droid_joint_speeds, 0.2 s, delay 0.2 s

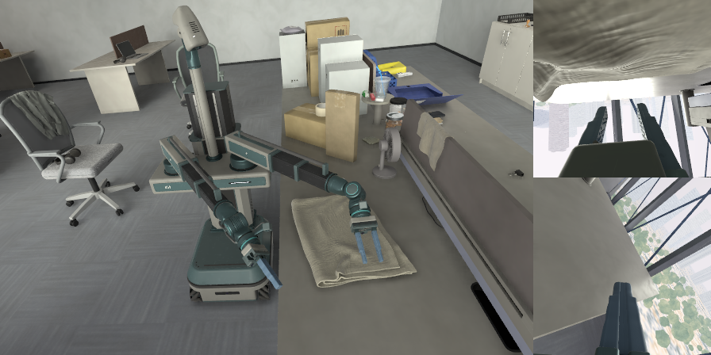R joints -33 158 155 6 -17 129, 830 356 102, 78 55 -30, 58 -45 67, 0. L joints 45 122 123 53 -47 117, 717 650 69, 90 8 -44, -9 100 0, 38. Torso joints 435. Camera 1442 432 848, -84 -9 -53, -5 99 -10

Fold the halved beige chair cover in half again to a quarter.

[0.00, 0.000, 0.000, 0.00, 0.00, 0.00, 1.00, -0.26, -0.041, -0.041, -0.31, 0.22, 0.41, 0.55, 0.000]
